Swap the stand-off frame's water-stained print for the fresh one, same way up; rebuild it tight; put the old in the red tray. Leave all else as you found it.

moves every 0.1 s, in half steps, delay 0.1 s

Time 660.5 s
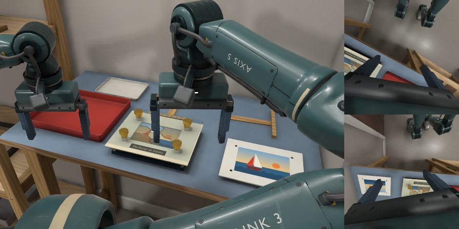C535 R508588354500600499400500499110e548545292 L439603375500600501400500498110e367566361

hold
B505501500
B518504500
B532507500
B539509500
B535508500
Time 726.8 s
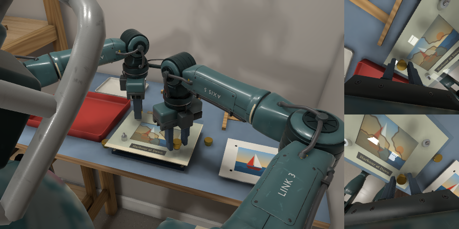C535 R504623390500600501596499529032e554570334 L477623427500600500481500402032e414576387

R500500500499620502500 L499500502500620500500
R500500500500620500500 L500500500500620500500
R500500500502618501500 L501500498501618498500
R500500500502618501500 L500500500501618498500
R500500500502618501500 L499500502500618500500
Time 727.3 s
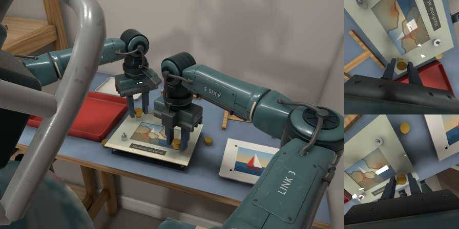C535 R504623390500600501567500426032e554569334 L477623427501600500403500474032e414576387

R500500500501618503500e497488501 L500502500500618500500
R500500500501618503500 L500500500500618500500
R500500500500610500500 L500500500501610498500
R500500500500570500500 L500500500500570500500
L500500500500524500500
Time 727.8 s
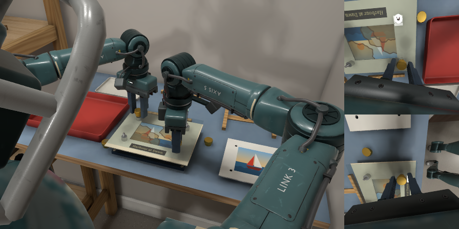C535 R504623390501600500480500402032e554567334 L477623427500600500422500563032e414575387

hold
R500500500500500500500 L500500500500500500500
hold
hold
R500500500500500500489 L500500500500500500489
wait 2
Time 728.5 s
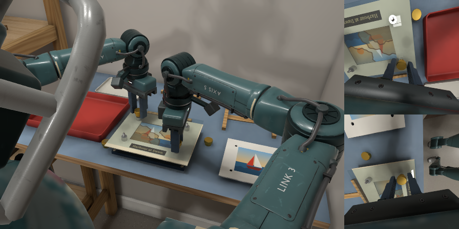C535 R504623390500600501476501403025e554567334 L477623427500600500425500566024e414575387

hold
R500500500500492500500 L500500500500492500500
R500500500500450500500 L500500500500450500500
R500500500498406499500 L500500500500406500500
R500500500498386499500 L500500500499384502500
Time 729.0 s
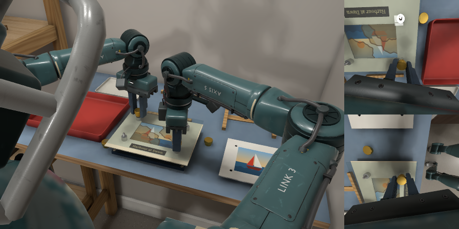C535 R504623390500600501512500401024e554568334 L477623427501600500406501535024e414575387

R500500500498382499500 L500500500499382502500
R500500500498380499500 L500500500499382502500
R500500500498380499500 L500500500500382500500
R500500500498382499500 L502500501500382500500
R500500500501382498500 L502500501499380502500
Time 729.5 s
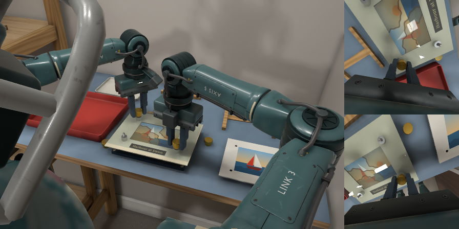C535 R504623391500600500595500467024e554570334 L477623427500600500427500431024e414576387

R500500500501380498500 L502500501499380502500
R501500498498382499500 L502500501500382500500
R501500498498380499500 L502500501500380500500
R501500498499382497500 L502500501500382500500
R501500498499380497500 L501500503499380502500e504508499
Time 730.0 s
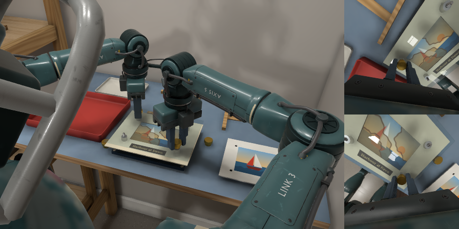C535 R504623391500600501571499571024e554572334 L477623427500600499531499405024e414576387

R500500500498382499500 L501500503499380502500
R500500500498382499500 L501500503502380501500
R500500500499382497500 L501500503502382501500
R500500500499380497500 L501500503499380502500
R500500500498380499500 L501500504499380502500
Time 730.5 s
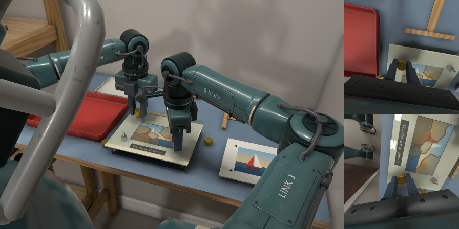C535 R504623391501600501467499594024e554573334 L477623427500600499599500487024e414577387

R500500500498382499500e500496500 L501500504501382503500
R500500500498380499500 L501500504501382503500
R500500500498380499500 L501500504502382501500
R500500500498382499500 L499500504502382501500
R500500500499382497500 L499500504499380502500
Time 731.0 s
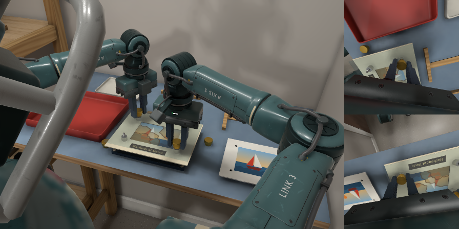C535 R504623390500600501402500522024e554573334 L477623427500600500565500576024e414578387

R500500500499390497508 L499500504499388502508
R500500500498430499500 L499500502500430500500
R500500500500476500500 L500500500500476500500
hold
R500500500500508500500 L500500500500508500500
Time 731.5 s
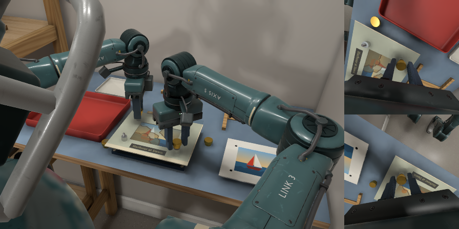C535 R504623390500600501409500459032e554573334 L477623427500600500506500600032e415578387

R500500500500550500500 L500500500500550500500
R500500500500594500500 L500500500500594500500
R500500500500616500500 L500500500501616498500
R500500500502618501500 L500500500501618498500
R500500500502620501500e501490498 L500500500501620498500
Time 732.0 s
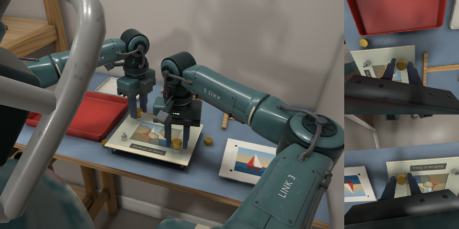C535 R504623390500600500407500538032e554573335 L477623427500600500576500565032e414577387

R500500500501620503500 L500500500500620500500
R500500500501620503500 L500500500500620500500
R500500500502620501500 L500498500501620498500
R500500500500618500500 L500500500501618498500
R500500500502618501500 L500500500501618498500
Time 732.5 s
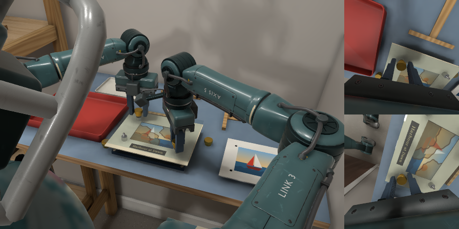C535 R504623390500600501483500599032e554572334 L477623427500600500595500470032e415577387

R500500500502620501500 L500500500501620498500
R500500500501618503500 L500500500501618498500
R500500500501618503500 L500500500500618500500
R502500501502620501500e501488498 L500500500500620500500
R500500500500618500500 L500500500501618498500
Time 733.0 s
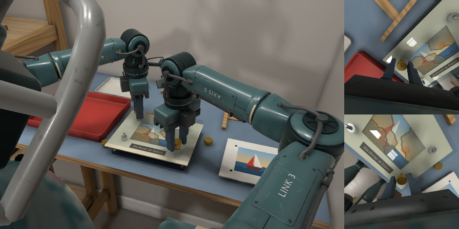C535 R504623390500600501587500549032e554571334 L477623427500600500503500400032e415576387

R500500500500618500500 L500502500501618498500
R500502500502618501500 L500502500501618498500
R500500500502620501500 L500500500500620500500
R500500500501618503500 L499500502500618500500
R500500500501618503500 L500500500501618498500
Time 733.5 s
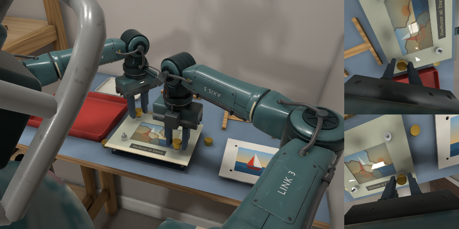C535 R504623390500600501582500443032e554570334 L477623427500600500412500453032e414576387

R500500500500620500500 L500500500501620498500
R500500500500620500500 L500500500500620500500
R500500500502618501500e497490501 L500500500500618500500
R500500500502610501489 L500500500500610500489
R500500500500568500500 L500498500500568500500
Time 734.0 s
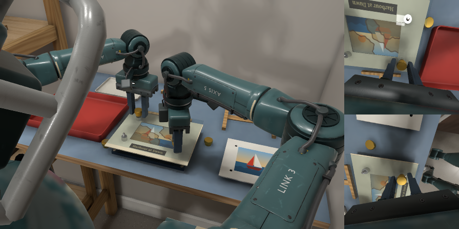C535 R504623391500600501496501400032e554568334 L477623427500600500413500549032e414575387

R500500500500524500500 L500500500500524500500
hold
R500500500500492500500 L500500500500492500500
R500500500500450500500 L500500500500450500500
R500500500498406499500 L500500500500406500500
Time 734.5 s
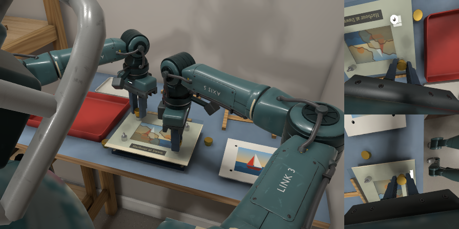C535 R504623390500600501491501400024e554568334 L477623427500600500416500553024e414575387

R500500500498384499500 L500500500500386500500
R500500500498382499500 L500500500499382502500
R500500500500382500500 L500500500499380502500
R500500500498380499500 L500500500499380502500
R500500500498380499500 L502500501500382500500
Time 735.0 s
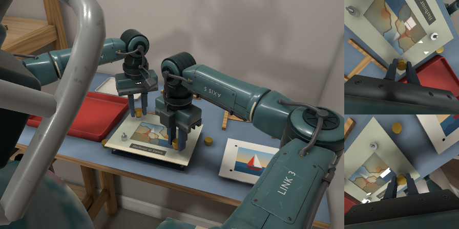C535 R504623390500600500585500447024e554570334 L477623427500600500414500448024e414575387

R500500500500382500500 L502500501500382500500
R500500500501382498500e500498500 L502500501499382502500
R500500500499382497500 L502500501499382502500
R500500500498382499500e497500503 L502500501500380500500e502508501
R500500500498380499500 L501500503500380500500
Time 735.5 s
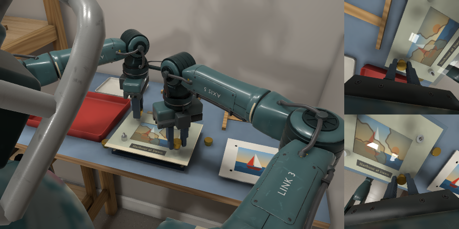C535 R504623390500600500585500553024e554571334 L477623427500600499508499400024e414576387

R500500500498380499500 L501500503500380500500
R500500500498380499500 L501500503502380501500
R500500500498380499500 L501500503502380501500
R500500500500380500500 L501500503499380502500
R500500500498382499500 L501500503499382502500
